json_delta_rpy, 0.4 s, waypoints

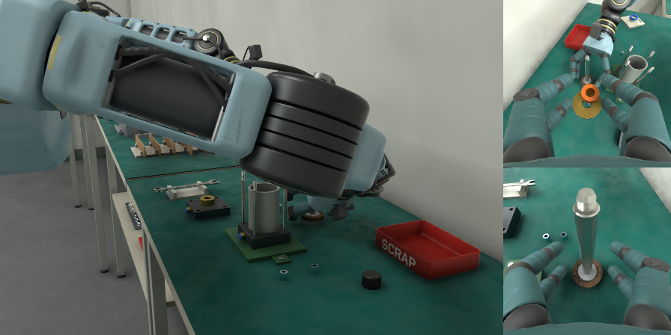R 525 28 32, 7 82 -57, 100 -8 0, 57, tips 19 -37 131, 19 36 131, -19 37 131, -19 -37 131. L 489 125 169, 28 -77 -57, -94 -34 0, 34, tips 18 25 131, 19 -25 131, -19 -26 131, -19 26 131. Base. Camera 120 -714 359, 35 89 -29, 93 -36 -1

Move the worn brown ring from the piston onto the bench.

{"right": {"position": {"x": 0.1, "y": -0.1, "z": 0.1}, "rotation": {"roll": 0.0, "pitch": -0.1, "yaw": -0.1}, "grip": 0.30, "thumb": {"thumb_x": 0.0, "thumb_y": 13.0, "thumb_z": -2.0}, "index": {"index_x": 0.0, "index_y": -19.7, "index_z": -3.0}, "middle": {"middle_x": 0.0, "middle_y": -19.7, "middle_z": -3.0}, "ring": {"ring_x": 0.0, "ring_y": 19.7, "ring_z": -3.0}}, "left": {"position": {"x": 0.0, "y": 0.0, "z": 0.2}, "thumb": {"thumb_x": 0.0, "thumb_y": 0.2, "thumb_z": 0.0}, "index": {"index_x": 0.0, "index_y": -0.2, "index_z": 0.4}, "middle": {"middle_x": 0.0, "middle_y": 10.6, "middle_z": -2.1}, "ring": {"ring_x": 0.0, "ring_y": -12.1, "ring_z": -2.9}}}
